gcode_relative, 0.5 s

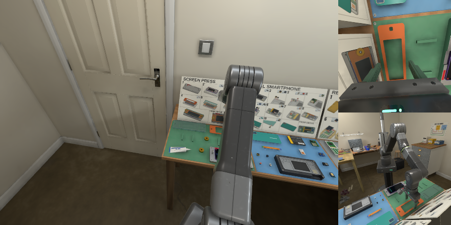R 685 169 40, 0 0 -100, -91 -42 0, 78. Base. Camera -98 52 726, 63 46 -63, 59 -81 0

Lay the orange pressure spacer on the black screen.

G91 G1 X0.3 Y0.3 Z-18.6 A0.2 B-0.1 C0.0 S59.4
